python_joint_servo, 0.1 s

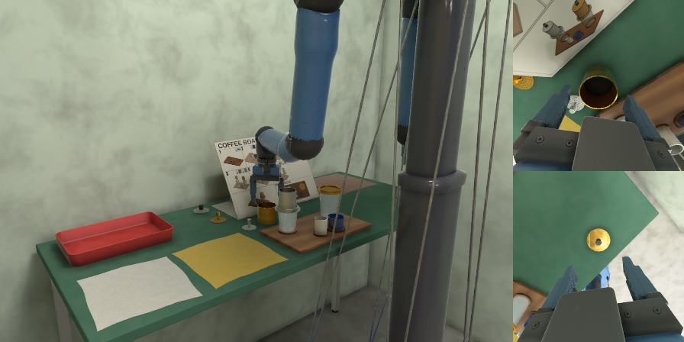R joints 63 -9 116 0 -107 -23, 215 -481 178, 0 0 -100, -65 -76 0, 76. L joints -20 4 85 0 -90 -30, 440 83 86, 0 0 -100, -77 -64 0, 88. Torso joints 842. Base. Camera -635 949 552, 77 -59 -26, -61 -79 -1
right.servo_j([1.099, -0.149, 2.022, -0.002, -1.870, -0.397])
right.gripper.move(0.076)
left.servo_j([-0.354, 0.078, 1.489, -0.001, -1.565, -0.524])
left.gripper.move(0.088)
torso.move(0.842)
base.move(0.000, 0.000, 0.000)

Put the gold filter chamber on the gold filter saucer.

left.servo_j([-0.353, 0.086, 1.415, -0.001, -1.497, -0.525])
